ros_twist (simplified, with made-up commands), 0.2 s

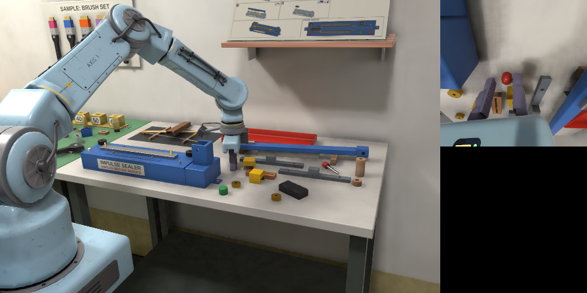R 653 -108 20, 0 0 -100, 95 31 0, 31. Base. Camera -286 -529 454, 84 41 -35, 42 -90 -5

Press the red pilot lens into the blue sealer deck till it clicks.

twist: {linear: {x: -0.008, y: -0.004, z: -0.025}, angular: {x: 0.00, y: 0.00, z: 0.00}}
gripper: {position: 0.031}
cmd_vel: {linear: {x: 0.000, y: 0.000}, angular: {z: 0.00}}
